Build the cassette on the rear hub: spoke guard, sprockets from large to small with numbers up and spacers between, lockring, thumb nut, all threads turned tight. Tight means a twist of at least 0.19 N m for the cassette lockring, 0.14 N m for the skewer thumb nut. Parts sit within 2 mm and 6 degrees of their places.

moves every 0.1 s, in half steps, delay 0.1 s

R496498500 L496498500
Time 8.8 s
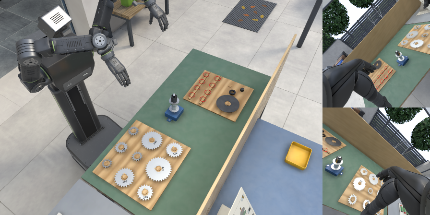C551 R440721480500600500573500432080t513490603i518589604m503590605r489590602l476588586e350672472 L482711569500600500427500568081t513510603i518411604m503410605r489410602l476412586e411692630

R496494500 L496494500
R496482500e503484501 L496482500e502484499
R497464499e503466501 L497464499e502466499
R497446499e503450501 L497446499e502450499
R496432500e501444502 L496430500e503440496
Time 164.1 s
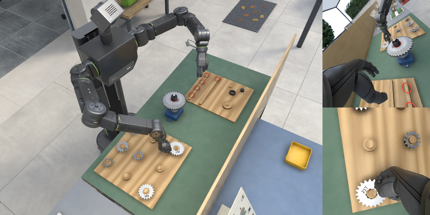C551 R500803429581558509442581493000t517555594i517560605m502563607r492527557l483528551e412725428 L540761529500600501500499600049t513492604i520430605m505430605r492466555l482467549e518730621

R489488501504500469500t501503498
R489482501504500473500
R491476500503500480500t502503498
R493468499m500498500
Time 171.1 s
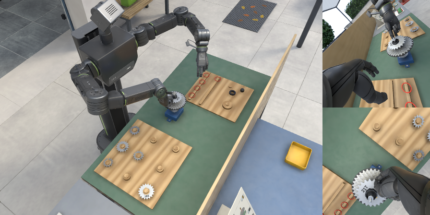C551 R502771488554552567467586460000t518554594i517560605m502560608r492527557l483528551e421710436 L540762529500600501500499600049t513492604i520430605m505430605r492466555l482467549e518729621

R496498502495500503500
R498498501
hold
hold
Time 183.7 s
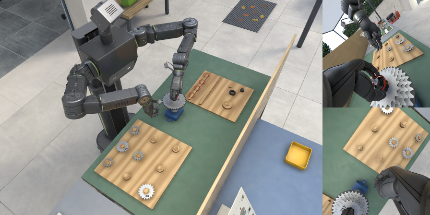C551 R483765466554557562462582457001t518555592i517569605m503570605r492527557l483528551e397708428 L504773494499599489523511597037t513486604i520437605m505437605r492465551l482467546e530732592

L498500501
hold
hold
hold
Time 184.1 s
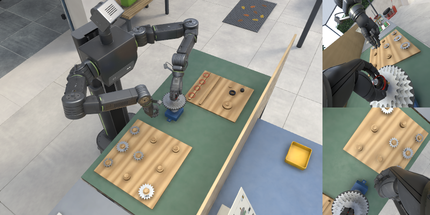C551 R483765466554557562462582457001t518555592i517569605m503570605r492527557l483528551e397708428 L504773494501600495523505597037t513486605i520437605m505437605r492465551l482467546e530731590

hold
hold
hold
L499500503
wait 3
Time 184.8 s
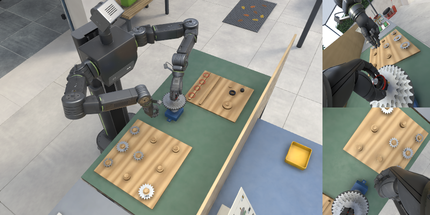C551 R483765466554557562462582457001t518555592i517569605m503570605r492527557l483528551e397708428 L504773494501600495523504597037t513486605i520436605m505436605r492465551l482467546e530731591

L498502501
L498504501
L496510502
L496516502
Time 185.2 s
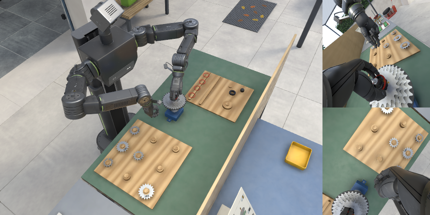C551 R483765466554557562462582457001t518555592i517569605m503570605r492527557l483528551e397708428 L504774494501600495523504597037t513486605i520436605m505436605r492465551l482467546e530732591

L498514501
L498510501
hold
hold
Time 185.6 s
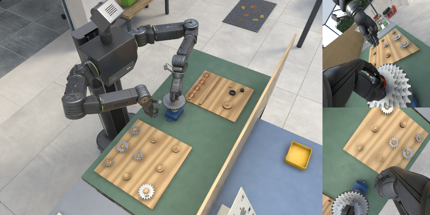C551 R483765466554557562462582457001t518555592i517569605m503570605r492527557l483528551e397708428 L504776495501600495523504597037t513486604i520436605m505436605r492465551l482467546e530733591

hold
Rt500499501i500501500
Rt498487509i501506501m500503501r500501500
Rt496465514i501511501m501510501l501501500
Rt496448511i502516499m501516500r500503498l500502499
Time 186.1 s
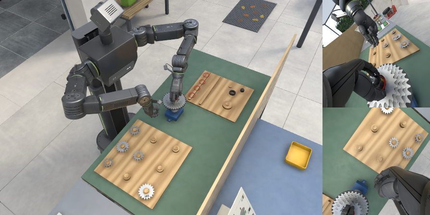C551 R483765466554557562462582457021t516541601i518575606m504574606r492528557l483529551e397708428 L503776495501600495523504597037t513486604i520436605m505436605r492465551l482467546e530733590

Rt497450502i502514498m502516499r500504497l500502500
Rt499466497r500505500l499503499
hold
Rr500501500
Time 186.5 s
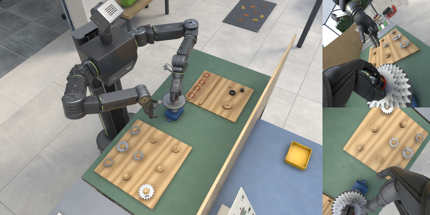C551 R483765466554557562462582457080t513493604i520589604m505589605r492533555l482532550e397708428 L503776495501600495523504597037t513486604i520436605m505436605r492465551l482467546e530733590

Rr499501500
R496502493498498501500t500501501i500498501m500498500 Lt500497500i500501500m500502500
R494506480494494501500 Lt500499500i500501500m500501500
R492514459488490504500 Lt500501500i500499500m500499500
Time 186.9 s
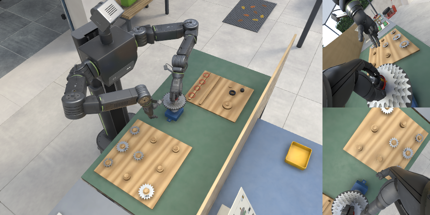C551 R483765466553558562462582456080t513490603i520588605m505589605r491534555l482532550e397708428 L503776495501600495523504597037t512486605i520436605m505436605r492465551l482467546e530733590

R487524437480486506500 Lt500502500i500498500m500498500
R483532414472480508500 L498492501t500503500i500497500m500498500e499488498
R478540396467476511500 L498478501t500504500i500497500m500497500e500482500
R478544382464472510500 L498458501t500506500i500496500m500496500r500500502l500500501e500480500
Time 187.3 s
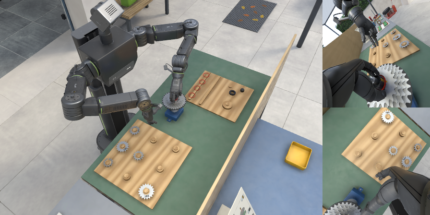C551 R481770455546566560464575445080t513491604i520587605m505588605r491534555l482532550e396710427 L504776495501600495523504597041t512487604i520434605m505434605r492465551l482467546e530731590

R475546377463472511500 L498436501t500504500r500501502e499472498
R474546375461472512500 L505426509500498500500t500502500r500501503l500500501e496472502
R474548375459470513500 L518428520502496499500l500500501
R474548375459470513500 L541444542503492501500r500500502l500500501
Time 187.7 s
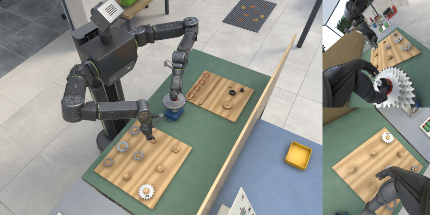C551 R477777436533579552470561427080t513491604i520587605m505588605r491534555l482532550e395712426 L504766495501600495523504597049t512492604i520430605m505430605r492466553l482467548e530727592

R476548374459470513500 L563466564503488501500l500500501
R474548375459472513500 L582486581503486501500r500500501l500500501
R474548375458472511500e510516497 L592496591503484501500
R474550375460470510500 L597500596505482502500l501500501
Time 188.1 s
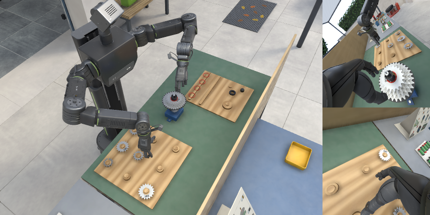C551 R473786415520590539480542412080t513491604i520587605m505588605r491534555l482532550e396715426 L514761504501600496516503599049t512492604i520430605m505430605r492466555l482467549e526728604

R474550375460470510500e506530494 L599502597505482502500
R474550375458470511500e505540493 L596502594504482500500
R474550375458470511500e502556490 L589500586504484500500
R474548380461472512500e498558492 L575500573504486500500
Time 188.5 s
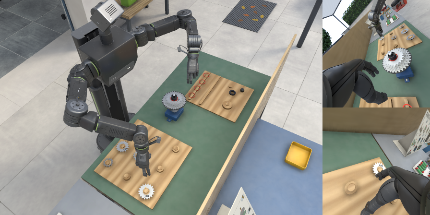C551 R469794395509597521494522403080t513491604i520587605m505588605r491534555l482532550e396720425 L530761519500600498507502600049t512492604i520430605m505430605r492466555l482467550e521730617

R475546389464474510500e503552494 L558500557504490500500
R477540406468478508500 L539500538
R483530425474482507500 L521500523502496499500
R487520450481486503500
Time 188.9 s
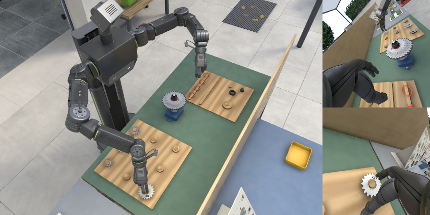C551 R465802376501600503508503400080t513491604i520587605m505588605r491534555l482532550e396727424 L539761528500600500501500600049t512492604i520430605m505430605r492466555l482467550e518730621

R492510472e504518498
Re499514498
hold
hold
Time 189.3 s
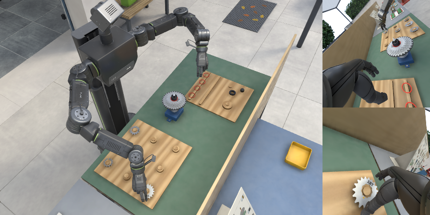C551 R464803373500600498511498401080t513491604i520587605m505588605r491534555l482532550e396729424 L540761529500600500501500600049t512492604i520430605m505430605r492466555l482467550e518730621

hold
hold
hold
hold
R499498503
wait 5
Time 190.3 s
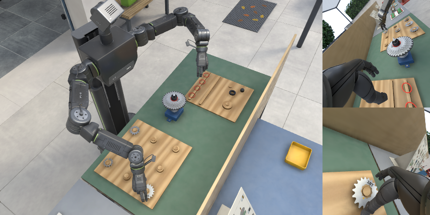C551 R464803373501600498511498401080t513491604i520587605m505588605r491534555l482532550e396729424 L540761529500600500501500600049t512492604i520430605m505430605r492466555l482467550e518730621

R506508503498500501500
R514518506
R514526506
R509530504
hold
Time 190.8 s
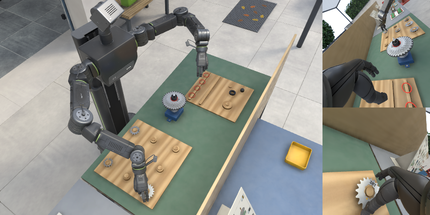C551 R466806373500600498511498401080t513491604i520587605m505588605r491534555l482532550e399731424 L540761529500600500501500600049t512492604i520430605m505430605r492466555l482467550e518730621

R498512501
hold
hold
R498500501
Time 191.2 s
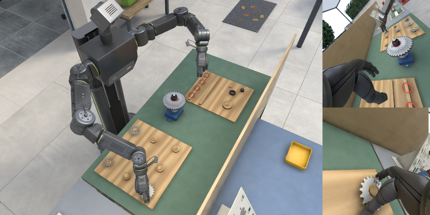C551 R467808373500600497511497401080t513491604i520587605m505588605r491534555l482532550e400732424 L540761529500600500501500600049t512492604i520430605m505430605r492466555l482467550e518730621

hold
Rt500502501i500497500m500497500
Rt500505501i500495500m500495500
Ri500495500m500495500
Rt499504500i500497500m500496500
Rt499503501i500498501m500499500r500500499l500500499
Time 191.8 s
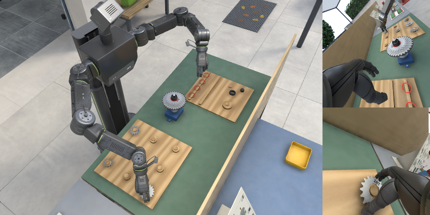C551 R467808373500600497511497401074t513496605i520582605m505583605r491534555l482532550e400732424 L540761529500600500501500600049t512492604i520430605m505430605r492466555l482467550e518730621

Rt500503501m500499500r500500498l500500498
Rt501505501i500497500m500498500r500500497l501500498
Rl501501498
Rm500497500r500500498
